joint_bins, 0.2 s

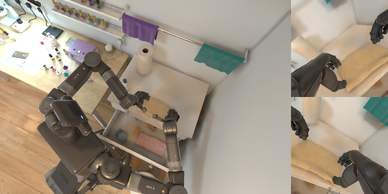R joints 73 66 -64 118 64 -62 42, 499 -236 407, 2 14 -99, 97 22 5, 46, tips 15 17 125, 21 78 126, 4 77 126, -12 78 122, -28 80 109. L joints 105 11 -101 111 53 -85 114, 466 -57 408, 8 -13 -99, -99 -13 -6, 50, tips 15 -15 124, 21 -79 125, 4 -80 125, -13 -80 122, -28 -82 109. Torso joints 217. Base. Camera 148 -302 1397, 33 25 -91, 69 -73 5

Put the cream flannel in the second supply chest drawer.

128 128 128 128 128 128 128 148 128 127 128 128 128 128 128 129 128 128 128 128 128 129 128 128 128 129 128 128 128 127 149 128 128 128 128 128 128 128 128 128 128 128 128 128 127 128 128 128 128 128
